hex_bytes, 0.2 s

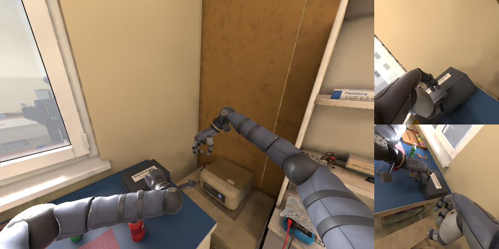R 75 335 539, 0 100 0, -99 0 12, 28, tips 15 20 124, 21 78 125, 5 48 120, -10 38 59, -21 37 54. L -145 450 469, -32 81 49, 44 59 -68, 32, tips 15 -25 125, 21 -70 126, 4 -72 126, -10 -38 60, -22 -37 56. Base. Camera 1306, 0 33 95, 100 0 0

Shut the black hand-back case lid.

800800800800800800B5580080080080080080080080080080080080080080080083877665E80080080061E7FF8B98007FE7578018007538037F270DA217F973A9FF800800800
